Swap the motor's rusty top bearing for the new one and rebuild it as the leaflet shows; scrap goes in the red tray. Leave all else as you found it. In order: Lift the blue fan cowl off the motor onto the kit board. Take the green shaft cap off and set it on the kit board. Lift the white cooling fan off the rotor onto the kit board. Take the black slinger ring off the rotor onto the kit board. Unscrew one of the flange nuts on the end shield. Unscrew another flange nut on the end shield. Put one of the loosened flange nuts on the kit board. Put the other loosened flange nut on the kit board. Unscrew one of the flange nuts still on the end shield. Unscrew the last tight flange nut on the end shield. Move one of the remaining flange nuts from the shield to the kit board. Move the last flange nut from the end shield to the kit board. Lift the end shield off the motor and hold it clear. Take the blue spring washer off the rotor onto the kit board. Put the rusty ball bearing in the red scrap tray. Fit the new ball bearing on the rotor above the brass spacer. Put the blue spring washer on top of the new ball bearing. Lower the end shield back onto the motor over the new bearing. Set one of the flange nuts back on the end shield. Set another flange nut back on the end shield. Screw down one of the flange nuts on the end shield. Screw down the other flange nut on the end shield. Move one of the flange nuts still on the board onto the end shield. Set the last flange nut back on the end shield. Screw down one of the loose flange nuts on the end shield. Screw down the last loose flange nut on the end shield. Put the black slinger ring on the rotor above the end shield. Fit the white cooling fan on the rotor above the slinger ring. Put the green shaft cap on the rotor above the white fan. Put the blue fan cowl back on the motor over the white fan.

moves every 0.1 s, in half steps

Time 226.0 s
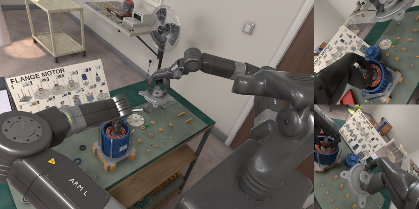C538 R524634437500600500409500542037t516521624i523572625m507574626r490543556l478542551e624593422 L485655398500600500526500403032t515478625i524431625m506430625r490460566l479461559e451582310

Lt500495500i500505500m500505500
Lt500500499i500501500m500505500
Lt500495499i500502499m500502499
Lt501489497i499505498m500503498r500500498l500499498
Lt501485497i499506498m500504498r500500497l501500497
Lt501488498i499505499l501499497
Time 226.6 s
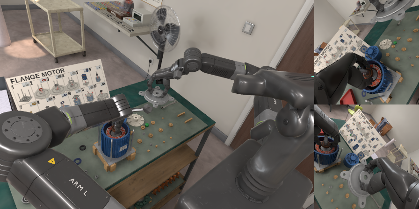C538 R524634437500600500409500542037t516521624i523572625m507574626r490543556l478542551e624593422 L485655398500600500526500403029t515476624i524433625m506432625r490460564l479461557e451582310

L500486498r500500497l501499498
L500472498500498500500i499506499m500505498r500500497l501499498
L500450496l500500498e509472493
L500434496t500488497r500500497l500500498e509464487
L500428496l500500498e509466487
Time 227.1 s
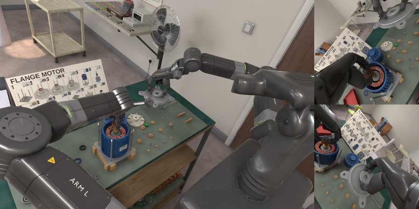C538 R523634437500600500409500542037t516521624i523572625m507574626r490543556l478542551e624593422 L485646398500600500527500404028t515476624i524433625m506432625r490460560l479460554e452577308

L500436496m500506498r500499497l500499498e507472487
L500456496t501488497i499507498l500499498
Lt501487497
Lr500499499l500499499
hold
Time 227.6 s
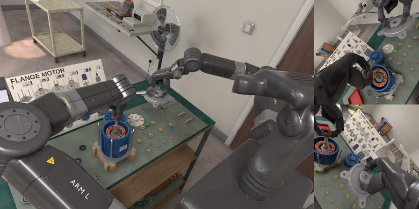C538 R523634437500600500409500542037t516521624i523572625m507574626r490543556l478542551e624593422 L485637398500600500527500404028t515476624i524434625m506432625r490458557l478458551e453573306

Lt501486497
L494494494500502500500m500507498r499499499
L475488488500504500500i499507498
L451486480500508500500t501485497r499499499
L426498470500512500500
L413516463500516500500
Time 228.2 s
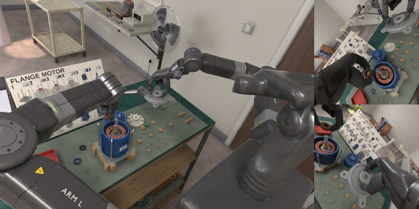C538 R524634437500600500409500542037t516521624i523572625m507574626r490543556l478542551e624593422 L476636395500600500522500402028t515476624i524434625m506432625r489457556l478458551e448575299

Rm499489496 L407538463500516500500e463542441
L410554465500516500500e468546447
L414564465500516500500e472552454
L416568465500516500500e474556454
L420570468502516500500e479554462
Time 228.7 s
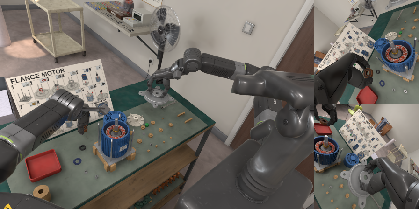C538 R523634437500600500409500542037t516521624i523572625m506573626r490543556l478542551e624593422 L453650386500600500507500400028t515476624i524434625m506432625r489457556l478458551e440588286

L422572468502516500500
L420576468500516500500
L422574470500516500500
L422574470500516502500
L426572470502514502500
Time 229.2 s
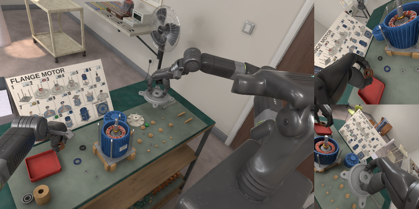C538 R523634437500600500409500542037t516521624i523572625m506573626r490543556l478542551e624593422 L433670379500600500493500400028t515476624i524434625m506432625r489457556l478458551e437603280

L432564473502514502500
L444554476500512500500
L457540483500510500500
L473528488
L489512493500504502500
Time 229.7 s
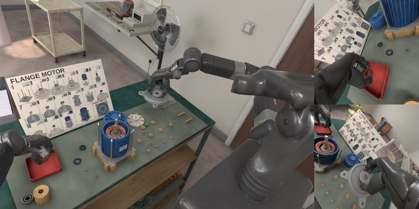C538 R523634437500600500409500542037t516521624i523572625m506573626r490543556l478542551e624593422 L419683374500600500484500401028t515476624i524434625m506432625r489457556l478458551e437614279

L498502496
hold
hold
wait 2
L502496500e500494506
Le500494506
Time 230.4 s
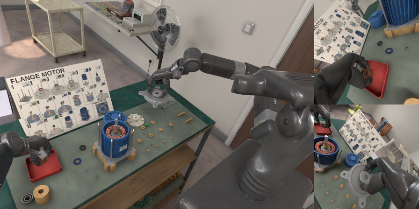C538 R523634437500600500409500542037t516521624i523572625m506573626r490543556l478542551e624593422 L419684374500600500483500401028t515476624i524434625m506432625r489457556l478458551e437614280

Rt500520495 L502496500
Lt502485496
hold
hold
L502512498
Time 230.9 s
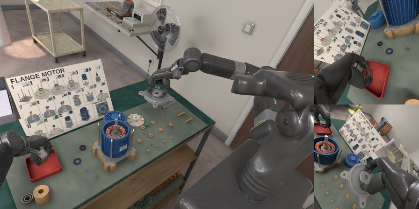C538 R523634437500600500409500542037t515521624i523572625m506573626r490543556l478542551e624593422 L419683374500600500483500401028t516475624i524433625m506432625r489457556l478458551e437614280

L502528498
L502540498
L500538498
L502534498
L502524498
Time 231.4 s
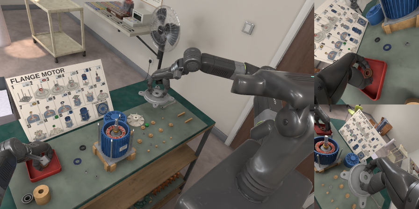C538 R523634437500600500409500542037t515521624i523572625m506573626r490543556l478542551e624593422 L419693374500600500483500401028t516475624i524433625m506432625r489457556l478458551e437619281

L500512498
hold
hold
hold
Lt500489498i499506499m500506498
Lt500496499i500502499m500502499
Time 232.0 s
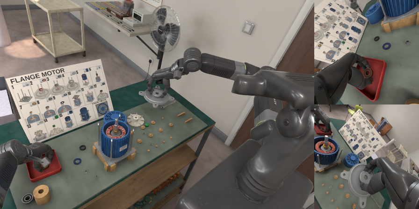C538 R523634437500600500409500542037t515521624i523572625m506573626r490543556l478542551e624593422 L419694374500600500483500401028t516475624i524433625m506432625r489457556l478458551e437620282

L502500498t500501500i500499500m500499500
Lt500501500i500498500
Lt500502500i500498500m500498500
Lt500502500i500498500m500497500
Lt500506500i500493500m500494500r500501501l500501501
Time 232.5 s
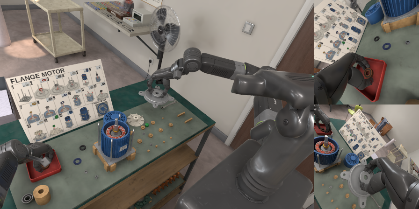C538 R523634437500600500409500542037t515521624i523572625m506573626r490543556l478542551e624593422 L419694374500600500483500401032t516477624i524431625m506430625r489457556l478458551e437620282

Lt499508500i500491500m500493500r501503503l500500503
Lt499508500i499491500r500502506l501502505
Lt499506500i499494500m500496500r500501504l500501503
Li499496500r500500503l501502505
L500498498r500500502
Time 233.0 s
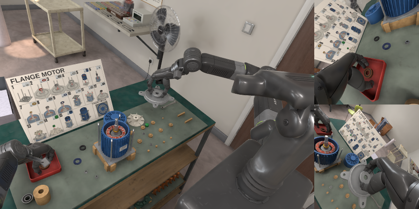C538 R523634437500600500409500542037t515521624i523572625m506573626r490543556l478542551e624593422 L419694374500600500483500401049t515486624i523421625m506423625r490460561l478460556e437620282

L500494496t500497500i500499500r500500505l501501504
L501478488500494500500t501490499i500504500m500503499r500500502l500500501
L502458478500488500500t501484498i500508500m500507499r500499498l500500498e494464469
L500440452502482500500t501484498i500508500m500508499r500500497l501500497e493450441
L498434424500478500500t499503501i501500500m500499501r500500502l500500501
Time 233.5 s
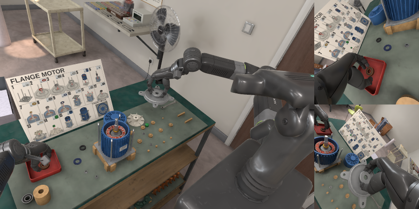C538 R523634437500600500409500542037t515521624i523572625m506573626r490543556l478542551e624593422 L419687369500600500491500400030t516472623i523427625m506428624r490460562l479461557e436614275

L498444402500476500500t499510501r500500502l500500502
L498458394500476500500m500495501r500500502l500500502
L500490400500476498500t500505500r500500501
L499520416500476498500
L499538438498482498500r500500501
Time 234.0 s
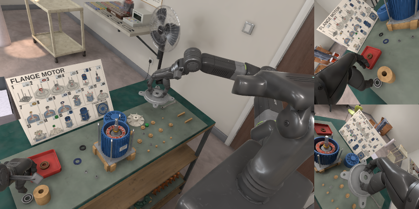C538 R523634437500600500409500542037t515521624i523572625m506573626r490543556l478542551e624593422 L418681345500600501512501401043t515482624i524424625m506424625r490460565l479461559e439609249

L501536458498488500500
L502520480
L503506492500498500500
L502498500
hold
hold
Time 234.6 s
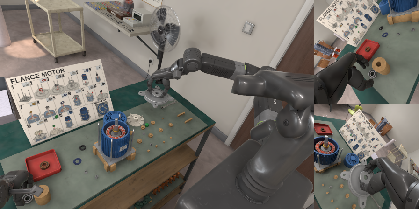C538 R523634437500600500409500542037t515521624i523572625m506573626r490543556l478542551e624593423 L418686340500600500518500402044t515482624i524424625m506424625r490460566l479461559e441610245

L502510500
L502522500
L502532500e495502516
L502532502
L504526502
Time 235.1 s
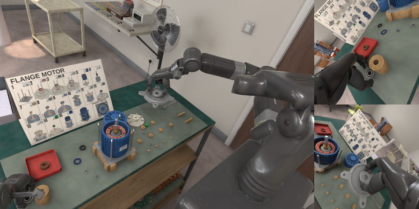C538 R523634437500600500409500542037t515521624i523572625m506573626r490543556l478542551e624593423 L418692340500600500518500402044t515482624i524424625m506424625r490460566l479461559e440611248

L504522500
hold
L502502498
hold
hold
L502498498t500496500i500504500m500504500
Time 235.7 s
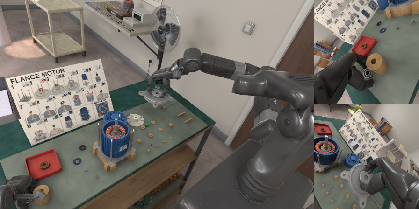C538 R523634437500600500409500542037t515521624i523572625m506573626r490543556l478542551e624593423 L419695340500600500518500402044t515482624i524424625m506424625r490460566l479461559e440612249

hold
Li500504500m500505500
Lt500497500i500504500m500505500
Li500504500
Lt500497500i500504500m500505500
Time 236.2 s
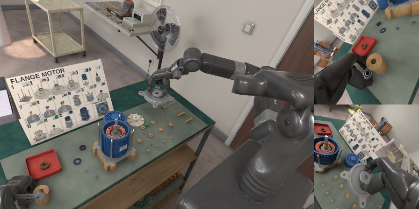C538 R523634437500600500409500542037t515521624i523572625m506573626r490543556l478542551e624593423 L419695340500600500518500402033t515478624i524431625m506430625r490460566l479461559e440612249

Lt500497500i500504500m500505500
Lt500497500i500504500m500505500
Lt500501500i500504500m500499500
Lt500497500i499500500m500502499
Lt501491498i499502499m500505498r500500498l500499499
L502496498t501484497i499505499m500508498r500500497l501500497
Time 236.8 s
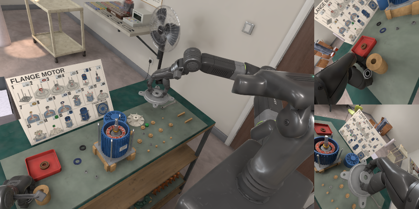C538 R523634437500600500409500542037t515521624i523572625m506573626r490543556l478542551e624593423 L419695340500600500518500402029t515477624i523434625m506432625r490460565l478461559e440612249

L500484498t501484496i499507498
L500468500i499508498m500508497r500500497l501499497
L502454500t501485497m500509497r500500497l501499497
L502450500
L502464498r500500497l500500498
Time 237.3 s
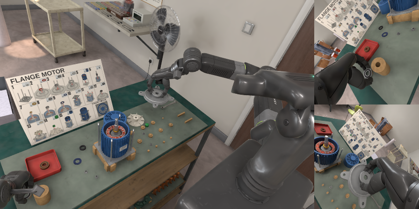C538 R523634437500600500409500542037t515521624i523572625m506573626r490543556l478542551e624593423 L419686340500600500518500402028t515476624i524434625m506433625r490460560l479460554e440610247

hold
Lr500499497l500500498
hold
L502498500
Lr500499499l500499499
L502494500
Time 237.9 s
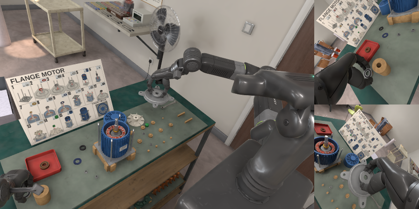C538 R523634437500600500409500542037t515521624i523572625m506573626r490543556l478542551e624593423 L419686340500600500518500402028t515476624i524434625m506433625r490459557l479460552e440609246

L504476500
L511456507500498502500r499499499l500499499
L527438520
Re500500500 L543430536500498500500e497476514
L560432551500498500500e492472529
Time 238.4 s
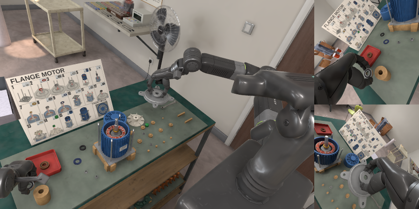C538 R523634437500600500409500542037t515521624i523572625m506573626r490543556l478542551e624593423 L423675344500600500519500402028t515476624i524434625m506433625r490458556l478458551e441606246

L570440558500496500500e489476541
L575444562e488478547
L573446562e489472557
L573448562500498500500
L576448560
